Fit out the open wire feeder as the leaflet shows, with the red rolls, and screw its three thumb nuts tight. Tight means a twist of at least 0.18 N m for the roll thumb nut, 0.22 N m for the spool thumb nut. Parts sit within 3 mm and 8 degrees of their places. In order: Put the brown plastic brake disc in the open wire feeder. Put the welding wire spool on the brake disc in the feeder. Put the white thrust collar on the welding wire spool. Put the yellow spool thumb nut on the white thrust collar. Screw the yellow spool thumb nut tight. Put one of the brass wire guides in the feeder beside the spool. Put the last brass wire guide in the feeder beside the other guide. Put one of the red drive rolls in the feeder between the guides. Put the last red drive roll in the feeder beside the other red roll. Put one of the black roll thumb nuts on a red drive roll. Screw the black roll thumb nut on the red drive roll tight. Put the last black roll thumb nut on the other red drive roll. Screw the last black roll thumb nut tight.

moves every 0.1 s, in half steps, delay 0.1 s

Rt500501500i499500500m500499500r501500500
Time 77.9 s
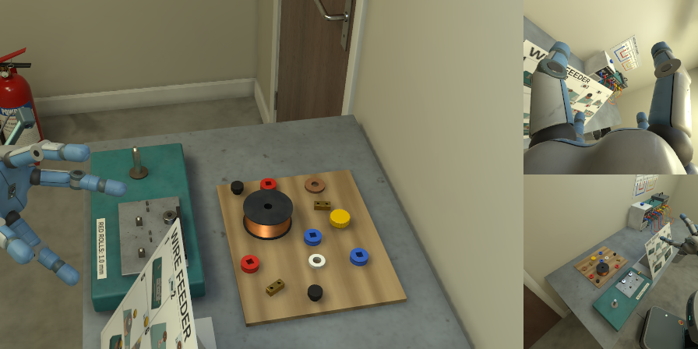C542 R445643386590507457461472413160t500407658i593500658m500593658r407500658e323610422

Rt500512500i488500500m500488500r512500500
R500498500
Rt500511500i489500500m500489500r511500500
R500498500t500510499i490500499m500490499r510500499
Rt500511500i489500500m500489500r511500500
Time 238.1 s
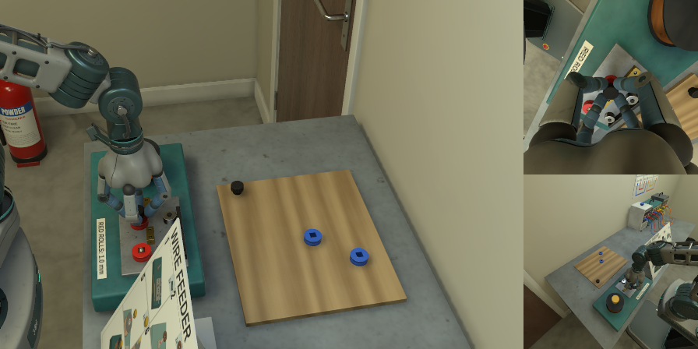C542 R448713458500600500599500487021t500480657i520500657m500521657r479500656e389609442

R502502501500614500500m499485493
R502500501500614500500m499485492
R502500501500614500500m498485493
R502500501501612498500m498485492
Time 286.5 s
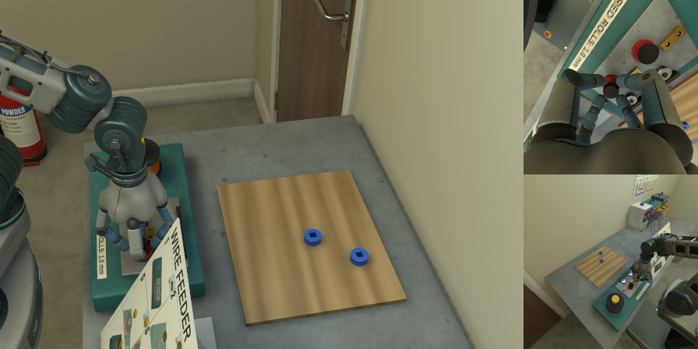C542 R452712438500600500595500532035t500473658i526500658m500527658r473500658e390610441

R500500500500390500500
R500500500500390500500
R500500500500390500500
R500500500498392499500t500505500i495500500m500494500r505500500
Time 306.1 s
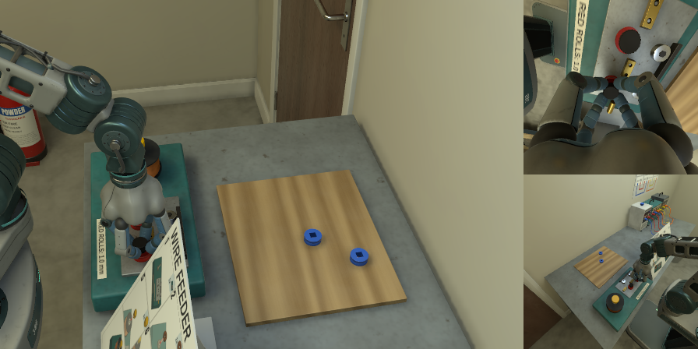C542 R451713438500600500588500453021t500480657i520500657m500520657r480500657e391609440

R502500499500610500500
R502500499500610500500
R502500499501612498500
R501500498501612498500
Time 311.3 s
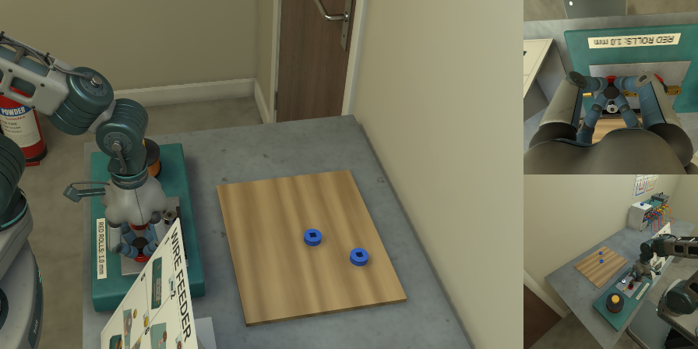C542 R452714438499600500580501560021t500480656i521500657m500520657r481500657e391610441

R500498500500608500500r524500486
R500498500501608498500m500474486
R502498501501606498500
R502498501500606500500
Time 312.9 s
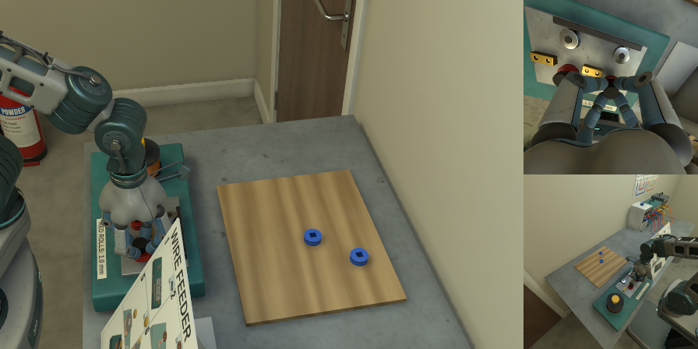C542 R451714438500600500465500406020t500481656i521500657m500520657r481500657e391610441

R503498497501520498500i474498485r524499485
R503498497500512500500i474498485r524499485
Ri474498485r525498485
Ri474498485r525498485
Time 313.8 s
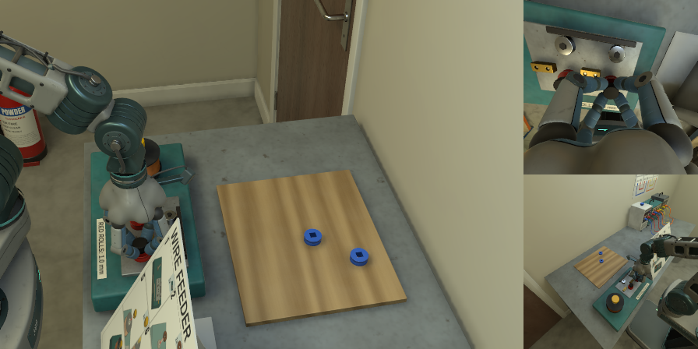C542 R451714438500600500458500409022t500480657i521500657m500521657r480500657e391610441

R502498499500500500500t500496500i504500500m500504500r496500500
Ri504500499
hold
hold
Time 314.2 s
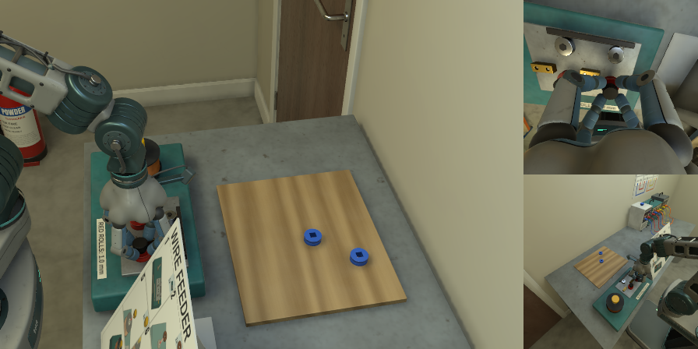C542 R452713438500600500458500409029t500476657i525500657m500524657r476500657e391610441

hold
Rt500499500m500502500r499500500
Rr498500500
hold
Rt500499501i501500501
Rt500499501
R500498500
R500488500t500499500
R500476500
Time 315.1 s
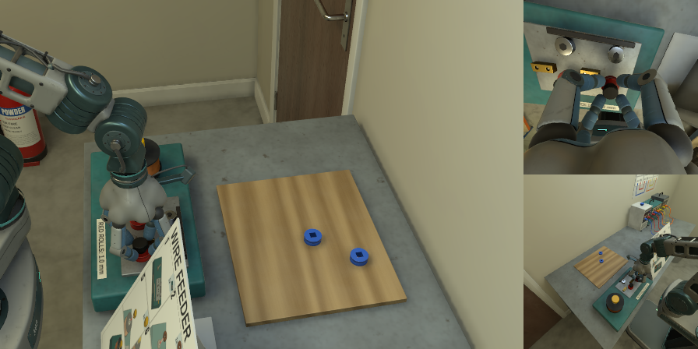C542 R452713438500600500458500409033t500474657i527500658m500526657r474500657e390610441

R502460499502500494500
R504444499501500488500
R506426500501500482500
R510414503501500480500
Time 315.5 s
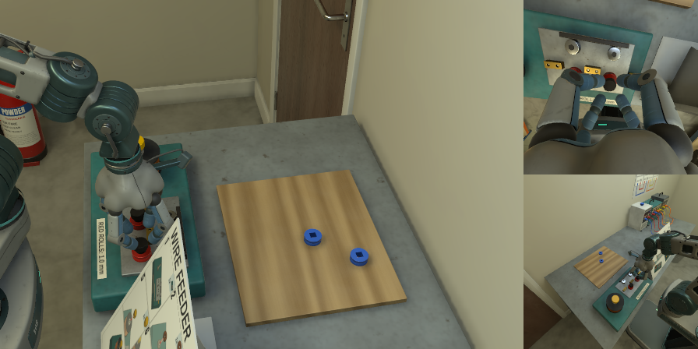C542 R453701438508600501458504409034t500473657i527500658m500526657r474500657e380610441

R512418501503500480500
R515434500502500484500
R515458500501500490500e486498505
R512478501
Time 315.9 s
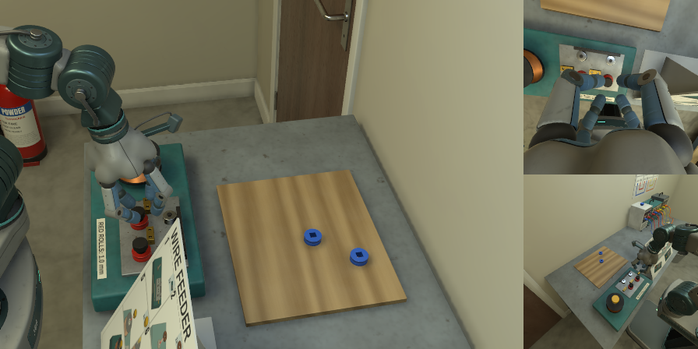C542 R456687438520598502459510409034t500473657i527500658m500526657r474500657e372612443

R506492502
hold
hold
R500500500
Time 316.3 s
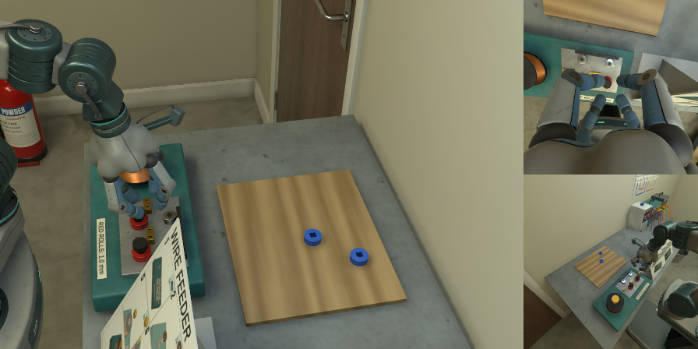C542 R457686439521598502459510409034t500473657i527500658m500526657r474500657e372611442

hold
hold
hold
hold
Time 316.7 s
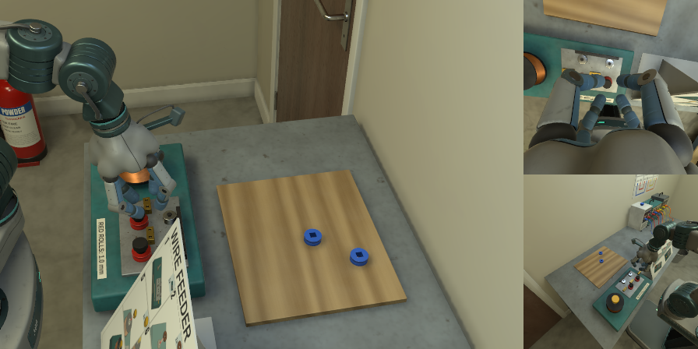C542 R457686439521598502459510409034t500473657i527500658m500526657r474500657e372611442

hold
hold
hold
hold
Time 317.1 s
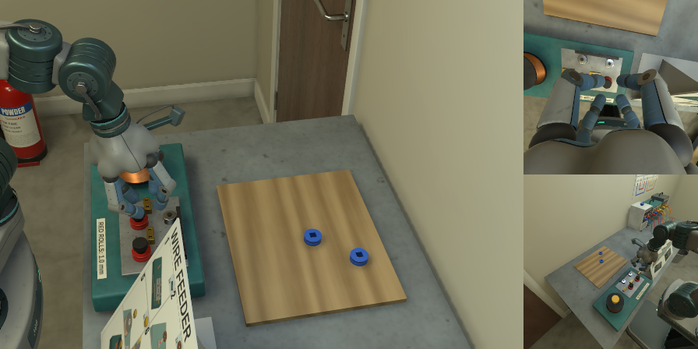C542 R457686439520598502459510409034t500473657i527500658m500526657r474500657e372611442

done
